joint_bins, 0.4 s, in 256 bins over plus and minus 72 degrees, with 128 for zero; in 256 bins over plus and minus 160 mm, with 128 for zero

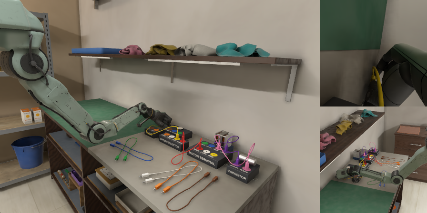R joints -12 32 72 -29 -48 -35, 854 50 7, 47 -66 -58, 82 58 0, 0, tips 23 43 128, 25 69 131, 8 52 83, -13 49 73. Torso joints 501. Base. Camera -25 -810 468, 65 72 -25, 75 -66 3

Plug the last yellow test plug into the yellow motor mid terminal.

129 130 142 135 115 124 1 128 130 127 128 127 127 128 128 125 128 129 125 128 128 128 128
